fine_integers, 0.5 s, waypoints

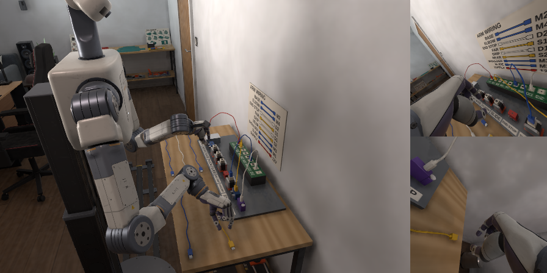R 409 -250 98, 3 -52 -85, 93 -31 22, 11, tips 15 28 125, 15 65 125, 6 43 74, -10 40 66, -21 39 60. L 436 122 248, 35 14 -93, -47 -83 -30, 13, tips 15 -27 124, 15 -66 125, 6 -44 74, -10 -40 66, -22 -39 59. Base. Camera 214 -924 850, 17 86 -48, 98 -22 -4
40858,-24997,9841,21889,14884,-3839,1114,1514,2817,12466,1490,6535,12525,649,4326,7419,-958,3984,6620,-2120,3913,5962,43569,12185,24831,-27654,7903,-4403,1298,1493,-2721,12432,1534,-6649,12515,607,-4390,7412,-1009,-4000,6596,-2155,-3885,5909,0,0,0

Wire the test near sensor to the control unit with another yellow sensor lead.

42075,-25641,7623,20009,16094,-5766,1102,1515,2804,12497,1450,6545,12524,641,4380,7423,-1009,3985,6623,-2098,3913,6002,41939,14907,17762,-24314,12628,1778,1343,1506,-2718,12434,1490,-6660,12517,586,-4411,7383,-1016,-4003,6580,-2127,-3887,5909,-4,22,-1
